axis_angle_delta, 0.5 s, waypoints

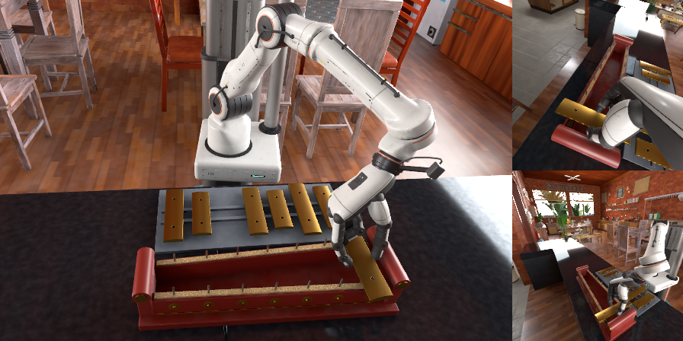R 659 304 97, 31 26 -91, 13 -96 -23, 22, tips 22 37 176, 22 97 178, 9 64 89, -15 61 79, -31 60 72. Base. Camera 1158 18 711, -78 7 -62, 2 100 8

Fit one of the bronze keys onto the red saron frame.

position: 0.0 -0.3 1.6; rotation: -0.80 0.52 -0.28 0.3; gripper: 2.6; thumb: 0.0 -0.3 -0.1; index: 0.0 0.2 0.0; middle: 0.0 0.0 0.0; ring: 0.0 0.1 0.0; little: 0.1 0.0 0.0
base: 0.0 0.0 0.0
